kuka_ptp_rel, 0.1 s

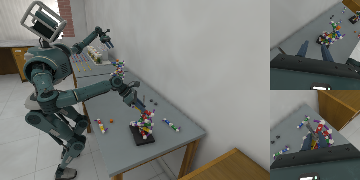R joints 73 69 -67 92 -125 61 42, 603 -465 976, 70 -19 -69, -26 -97 0, 24. L joints 60 75 -20 92 -77 89 -22, 479 412 1132, 55 -46 -70, -64 -77 0, 44. Torso joints 336. Base. Camera 412 -1097 1429, 19 87 -46, 98 -20 4

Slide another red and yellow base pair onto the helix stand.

R: PTP_REL {A1 -0.09, A2 0.01, A3 -0.03, A4 0.07, A5 -0.08, A6 -0.07, A7 0.12}
R: GRIP(14.9)
